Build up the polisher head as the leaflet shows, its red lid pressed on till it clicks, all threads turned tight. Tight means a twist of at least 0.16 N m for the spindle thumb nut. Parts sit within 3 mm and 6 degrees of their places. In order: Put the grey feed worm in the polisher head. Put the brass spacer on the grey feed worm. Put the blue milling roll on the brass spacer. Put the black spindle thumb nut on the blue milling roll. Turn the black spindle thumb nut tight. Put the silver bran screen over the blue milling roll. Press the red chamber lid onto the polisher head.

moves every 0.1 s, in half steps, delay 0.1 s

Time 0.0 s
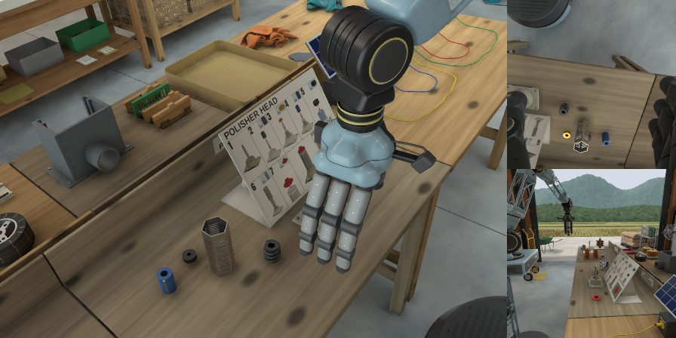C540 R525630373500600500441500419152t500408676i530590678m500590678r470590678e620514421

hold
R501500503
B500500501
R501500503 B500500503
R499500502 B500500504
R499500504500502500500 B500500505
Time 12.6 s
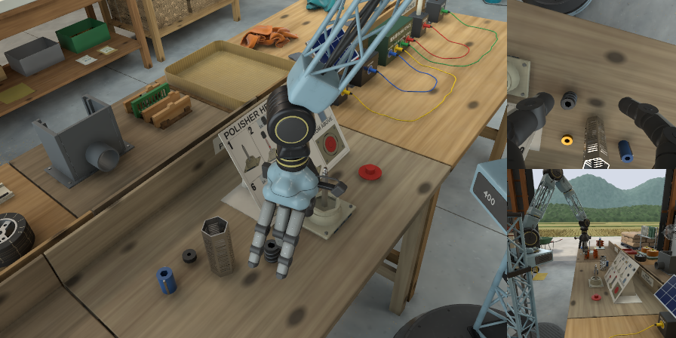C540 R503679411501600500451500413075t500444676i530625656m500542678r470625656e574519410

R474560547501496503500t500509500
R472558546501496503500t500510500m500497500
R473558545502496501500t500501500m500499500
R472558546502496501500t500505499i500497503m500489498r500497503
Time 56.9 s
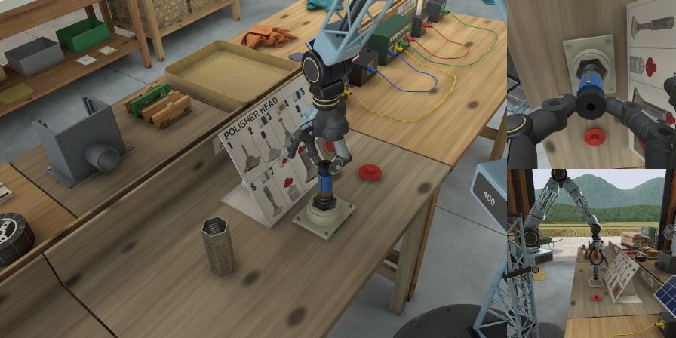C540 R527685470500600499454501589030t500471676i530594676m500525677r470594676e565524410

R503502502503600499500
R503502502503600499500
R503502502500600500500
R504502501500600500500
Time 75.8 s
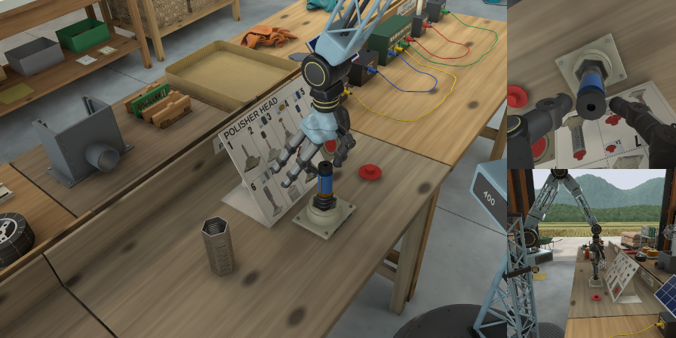C540 R527686470501600500415501447045t500464676i530625657m500533678r470624657e576521428

R499500497499400502500
R503500499500400500500
R502500501500400500500t500503500m500497500
R500500500500400500500t500505500m500495500
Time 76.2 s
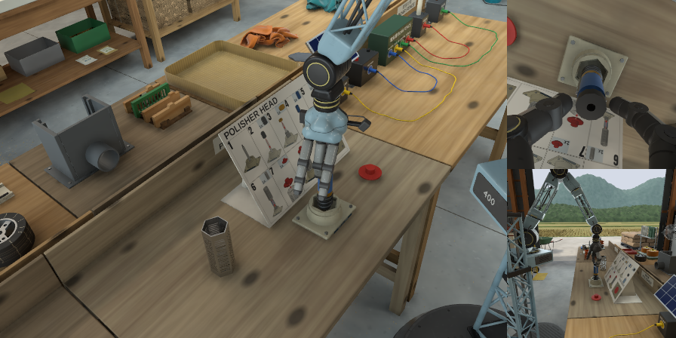C540 R527686470500600500477500403044t500465676i530625657m500532678r470624657e581520435

R501500498500412500500t500505500
R501500498498442499500t500505500m500495500
R500500500498472499500t500505500m500495500
R500500500t500499500m500495500
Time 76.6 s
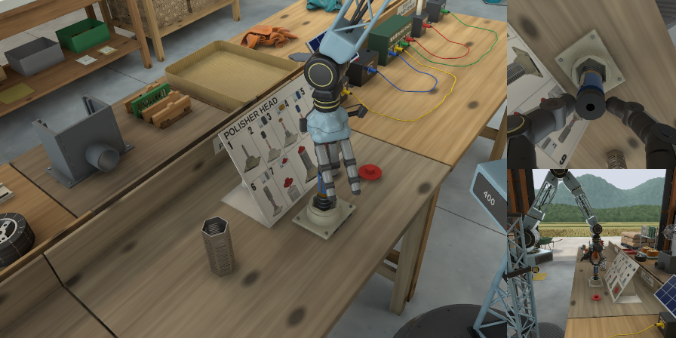C540 R528686470501600500524500403033t500470676i530625657m500526678r470624657e584520439

Rt500501500m500499500
Rt500505499i500498502m500494498r500498502
Rt500509497i500493506m500490496r500493506
R500500500500512500500t500510497i500493506m500487496r500493506
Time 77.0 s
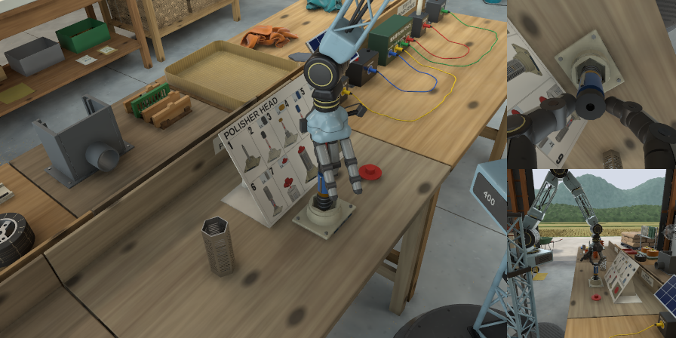C540 R528686470501600500524500403031t500470676i530622659m500525678r470622659e584520439

R500500500500550500500i500492506r500492506
R498500499502586501500i500492506m500487496r500492506e479498467
R500500500502600501500i500492506r500492506
R500500500500602500500i500492505r500492505
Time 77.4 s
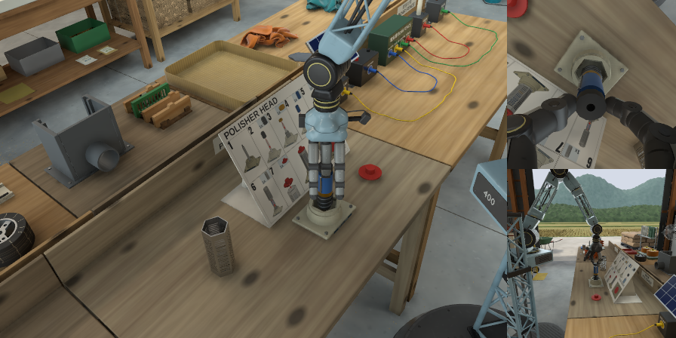C540 R527686470500600500470500405030t500471676i530612667m500525678r470612667e580520434

R499500502500602500500i500492505r500492505
R499500502500600500500i500492505r500492505
R499500502501600498500i500492504r500492505
R499500502501600498500
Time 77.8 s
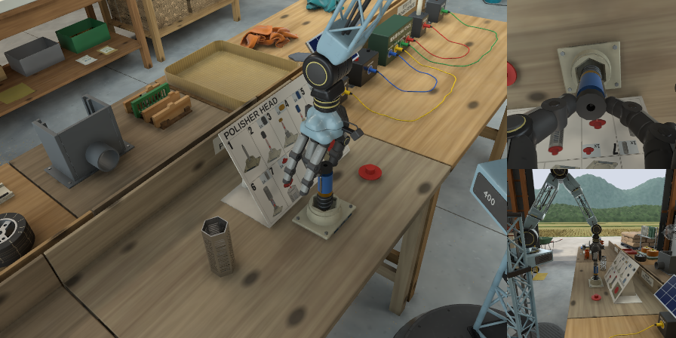C540 R527686470500600500412500453030t500471676i530602673m500525678r470602673e576521428

R501500503500600500500e475506462
R501500503500602500500i500495502
R501500503501602498500
R501500503501600498500
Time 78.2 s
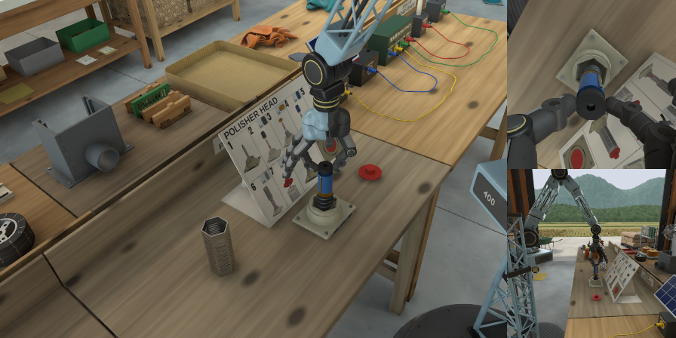C540 R527686470500600500404500528030t500471676i530596675m500525678r470599675e570522420

R501500503501600498500
R503500502500600500500
R503500502502600501500
R503500502501600498500
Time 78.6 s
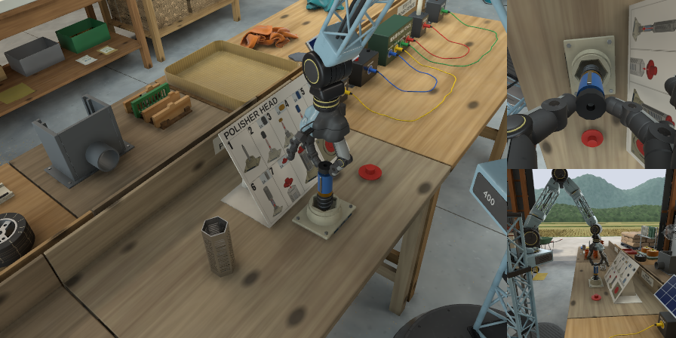C540 R527686470499600500450500587030t500471676i530595676m500525678r470599675e565524412

R503500502501600498500
R503500502501602498500e467520455
R504500501500600500500
R504502501500598500500
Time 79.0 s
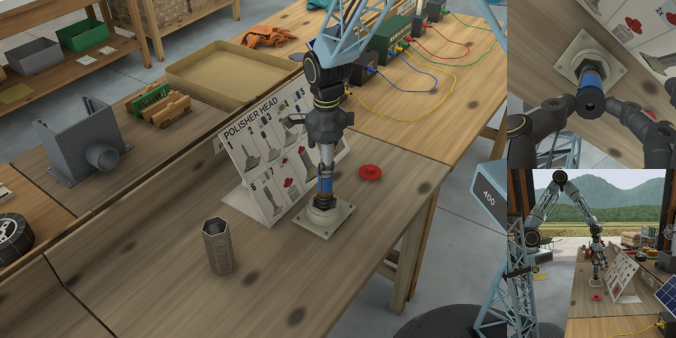C540 R527686470500600500525500597030t500470676i530595676m500524678r470599675e559528403

R504500501500596500500e467526452
R504500501501596498500
R503500499501596498500
R503500499500594500500
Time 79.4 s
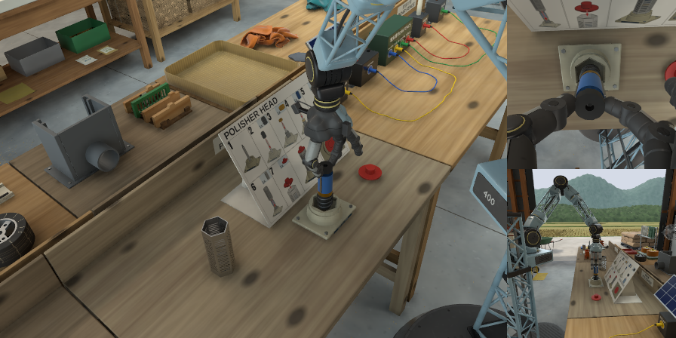C540 R527686470500600500583500555030t500470676i530595676m500524678r470599675e551534393

R503500499500592500500
R503502499501592498500
R503500499501592498500
R502500501500580500500t500506499m500493498e471538464
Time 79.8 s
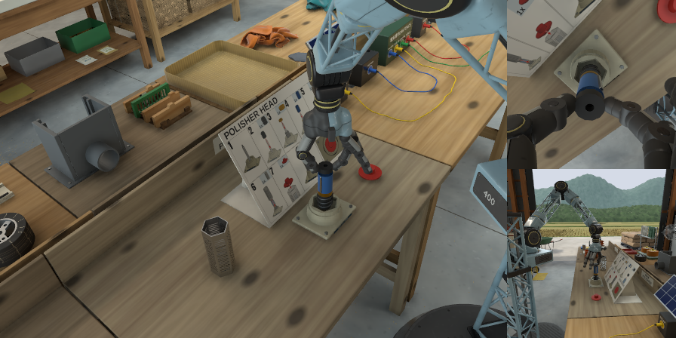C540 R528686470500600500599500488030t500470676i530595676m500524678r470599675e545541384

R502500501500552500500t500501500m500499500
R502500501500526500500t500499500m500501500
hold
Rt500499500
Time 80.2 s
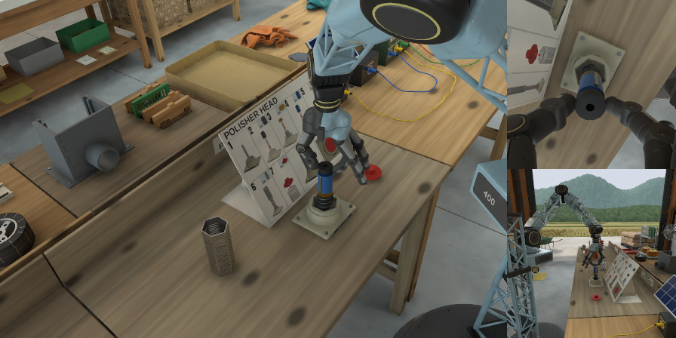C540 R528686470499600500593501463034t500469676i530595676m500526678r470599675e542545380

Rt500499500m500501500
Rt500496500m500504500
Rt500494500i500513493m500507500r500511493
Ri500517491r500518488
Rt500499500i500517490r500519487
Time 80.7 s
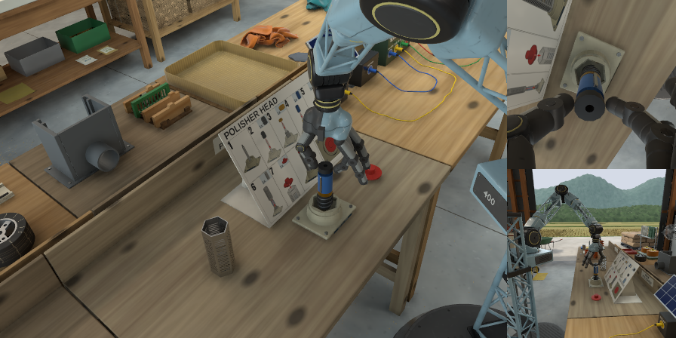C540 R528686470500600500593500463043t500464676i530602673m500531678r470605672e542545380

R500500500500486500500i500515490r500514490
R500500500500450500500i500513490r500508493
R502500501500420500500r500504496
R501500503500408500500t500501500i500505496r500502498
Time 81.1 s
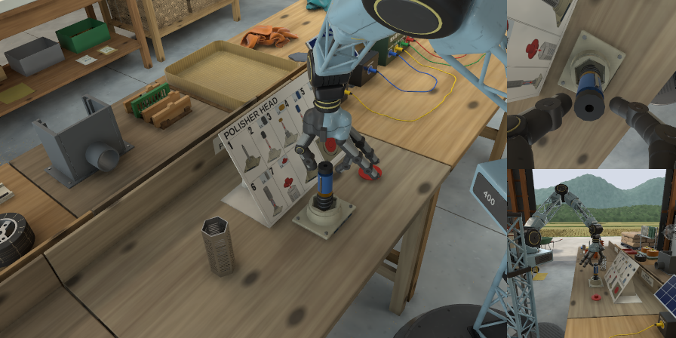C540 R528686470500600500599500488046t500464676i530621660m500533678r470621660e546541385

R499500502500406500500i500503498r500505496
R498498499500406500500e527470539
R500498500500406500500
R500500500498404499500i500501499
